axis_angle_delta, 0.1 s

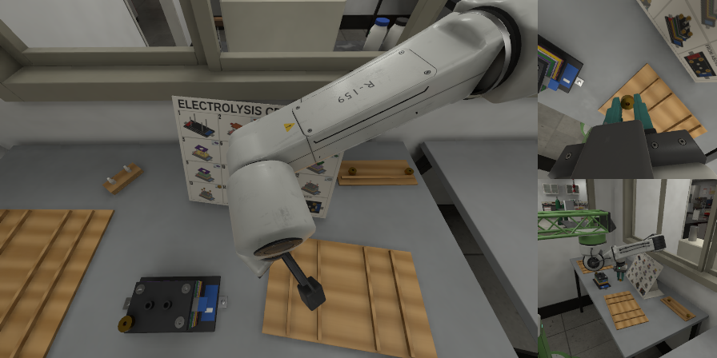R 578 199 134, 0 0 -100, 76 -65 0, 23. Base. Camera 511 197 528, 52 2 -85, 3 -100 0

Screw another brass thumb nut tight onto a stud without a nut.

position: -2.0 5.1 0.4; rotation: 0.00 0.00 1.00 11.5; gripper: 0.0
base: 0.0 0.0 0.0
